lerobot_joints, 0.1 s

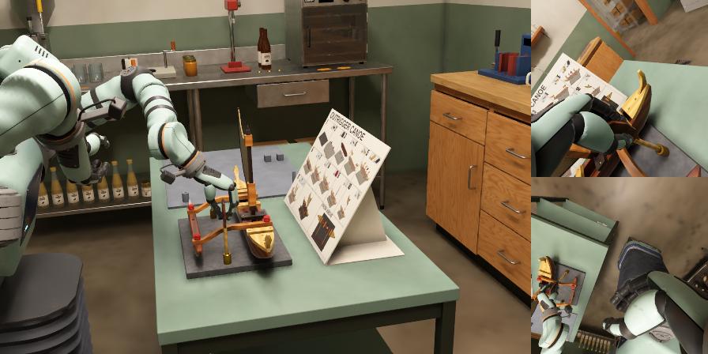R joints 99 130 -57 96 -66 132 -92, 339 -386 381, 34 93 -15, -28 -5 -96, 20, tips 13 23 105, 20 56 106, 5 56 105. L joints 132 30 -97 95 97 -80 111, 549 -83 138, 6 5 -100, -98 18 -5, 1, tips 13 -33 104, 20 -48 105, 6 -45 106. Torso joints 134. Base. Camera 429 -1277 626, 17 93 -32, 98 -19 -5
{"right_j1.pos": 99.5, "right_j2.pos": 130.1, "right_j3.pos": -56.6, "right_j4.pos": 96.5, "right_j5.pos": -66.5, "right_j6.pos": 132.1, "right_j7.pos": -92.5, "right_grip.pos": 25, "right_thumb_x.pos": 12.8, "right_thumb_y.pos": 23.0, "right_thumb_z.pos": 104.6, "right_index_x.pos": 19.8, "right_index_y.pos": 55.5, "right_index_z.pos": 105.5, "right_middle_x.pos": 5.4, "right_middle_y.pos": 55.6, "right_middle_z.pos": 105.4, "left_j1.pos": 131.7, "left_j2.pos": 30.4, "left_j3.pos": -96.6, "left_j4.pos": 94.7, "left_j5.pos": 97.5, "left_j6.pos": -80.3, "left_j7.pos": 110.9, "left_grip.pos": 1, "left_thumb_x.pos": 13.0, "left_thumb_y.pos": -33.0, "left_thumb_z.pos": 104.3, "left_index_x.pos": 20.1, "left_index_y.pos": -47.8, "left_index_z.pos": 104.8, "left_middle_x.pos": 6.0, "left_middle_y.pos": -44.9, "left_middle_z.pos": 105.8, "t1.pos": 134.1, "forward.pos": 0.0, "left.pos": 0.0, "turn_left.pos": 0.0}

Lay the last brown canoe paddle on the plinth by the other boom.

{"right_j1.pos": 99.5, "right_j2.pos": 130.2, "right_j3.pos": -56.6, "right_j4.pos": 96.5, "right_j5.pos": -66.5, "right_j6.pos": 132.2, "right_j7.pos": -92.5, "right_grip.pos": 25, "right_thumb_x.pos": 12.4, "right_thumb_y.pos": 23.6, "right_thumb_z.pos": 104.2, "right_index_x.pos": 19.8, "right_index_y.pos": 55.6, "right_index_z.pos": 105.5, "right_middle_x.pos": 5.7, "right_middle_y.pos": 55.5, "right_middle_z.pos": 106.0, "left_j1.pos": 132.0, "left_j2.pos": 30.2, "left_j3.pos": -97.8, "left_j4.pos": 95.1, "left_j5.pos": 96.9, "left_j6.pos": -79.1, "left_j7.pos": 111.4, "left_grip.pos": 0, "left_thumb_x.pos": 13.5, "left_thumb_y.pos": -44.7, "left_thumb_z.pos": 100.1, "left_index_x.pos": 19.5, "left_index_y.pos": -44.6, "left_index_z.pos": 103.7, "left_middle_x.pos": 5.0, "left_middle_y.pos": -38.0, "left_middle_z.pos": 102.6, "t1.pos": 133.9, "forward.pos": -0.1, "left.pos": 0.1, "turn_left.pos": 0.0}
